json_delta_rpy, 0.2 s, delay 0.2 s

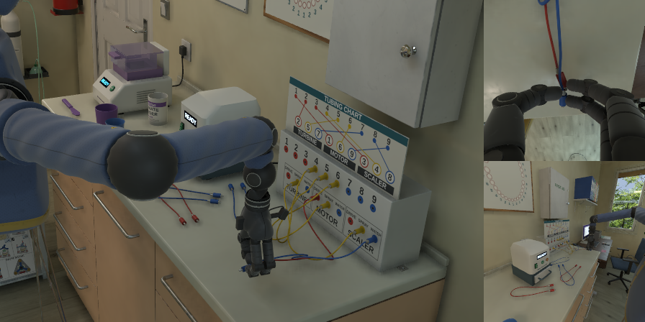R 620 -485 954, 0 1 -100, 2 -100 -1, 5, tips 0 -15 158, 15 12 161, -15 13 160. Base. Camera 79 -1747 1909, 33 84 -44, 94 -34 5

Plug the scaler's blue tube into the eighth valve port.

{"arm": {"position": {"x": -0.3, "y": -1.3, "z": -1.7}, "grip": 0.00}}
